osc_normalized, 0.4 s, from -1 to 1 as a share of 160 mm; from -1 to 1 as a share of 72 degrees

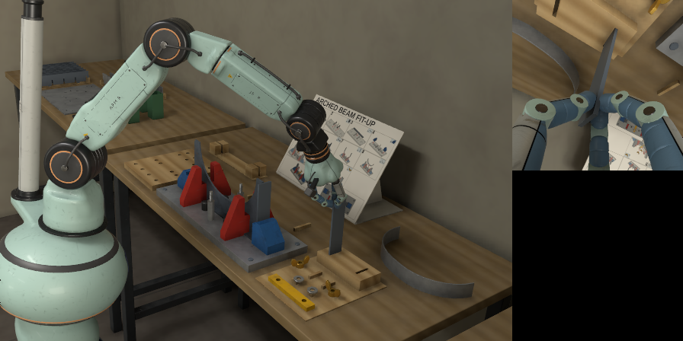R 491 -365 1041, 42 -2 -91, 1 100 -2, 0, tips 0 -10 146, 5 5 145, -5 5 146. Base. Camera -456 -1352 1706, 53 75 -40, 82 -57 4

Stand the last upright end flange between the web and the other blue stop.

[-0.008, 0.180, 0.299, -0.001, 0.010, 0.000, 0.41, 0.000, 0.000, 0.000, 0.000, 0.000, 0.000, 0.000, 0.000, 0.000, 0.000, 0.000, 0.000]
